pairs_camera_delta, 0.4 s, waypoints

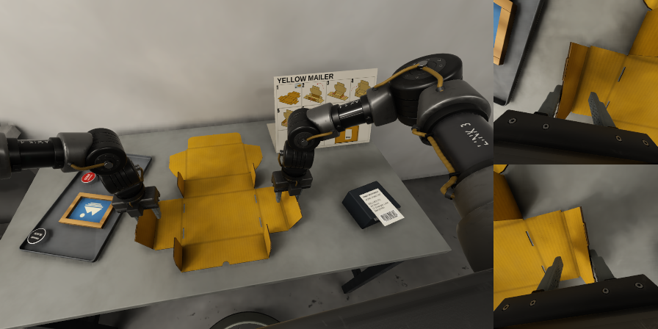R 134 108 751, 0 64 76, 99 -12 10, 51. L -307 159 707, 0 64 77, 99 -12 10, 51. Base. Head -12 50. Camera 708, 0 -64 -77

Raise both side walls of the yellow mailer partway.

R: position x=-6 y=-2 z=-3 rotation rx=+0.3 ry=+1.4 rz=-1.1 grip=-1 | L: position x=+6 y=-3 z=-2 rotation rx=-0.2 ry=-1.4 rz=+1.2 grip=-1 | base forward=+0 left=+0 turn_left=+0.0
